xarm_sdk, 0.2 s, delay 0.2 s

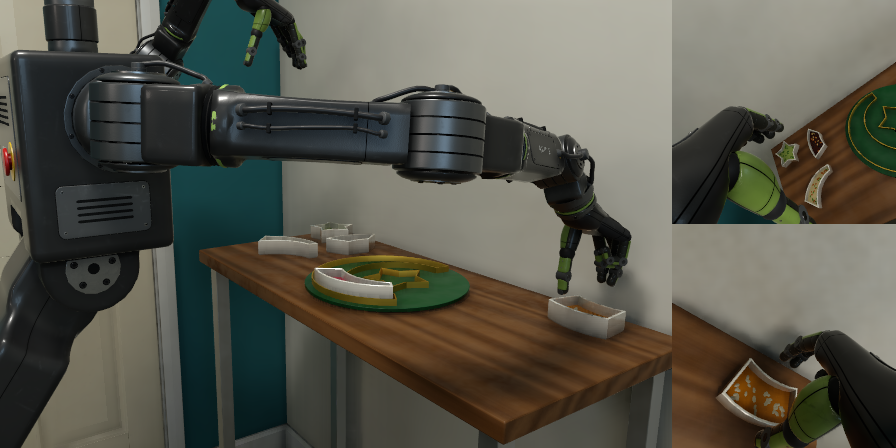R 686 -335 76, 1 1 -100, 100 -9 1, 83, tips 15 -2 124, 24 95 126, 6 96 126, -10 41 66, -22 39 60. L 433 210 426, 0 0 -100, -100 0 0, 96, tips 15 12 123, 21 -106 124, 4 -106 125, -13 -107 122, -28 -104 102. Base. Camera -138 -883 360, 53 82 -21, 84 -55 0
right.set_servo_cartesian([686.2, -334.7, 75.8, 179.3, -0.4, 85.1])
right.set_gripper_position(733)
right.move_thumb(14.8, -2.4, 124.5)
right.move_index(24.0, 95.3, 125.9)
right.move_middle(6.2, 95.5, 125.7)
right.move_ring(-10.1, 40.6, 66.2)
right.move_little(-21.6, 39.3, 59.6)
left.set_servo_cartesian([433.1, 210.4, 426.4, 179.9, 0.0, -90.0])
left.set_gripper_position(850)
left.move_thumb(15.0, 12.0, 123.1)
left.move_index(21.1, -105.6, 124.2)
left.move_middle(4.0, -106.2, 125.3)
left.move_ring(-12.6, -106.9, 121.5)
left.move_little(-28.2, -104.4, 102.2)
base.move(0.0, 0.0, 0.0)

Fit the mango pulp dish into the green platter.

right.set_servo_cartesian([685.4, -335.3, 57.3, 179.9, 0.0, 84.6])
right.set_gripper_position(737)
right.move_thumb(14.9, -2.7, 124.4)
right.move_index(24.0, 95.5, 125.9)
right.move_middle(6.2, 95.7, 125.7)
right.move_ring(-10.1, 40.6, 65.7)
right.move_little(-21.5, 39.4, 59.4)
left.set_servo_cartesian([432.8, 210.4, 426.5, 179.9, 0.0, -90.0])
base.move(-0.1, 0.0, 0.0)
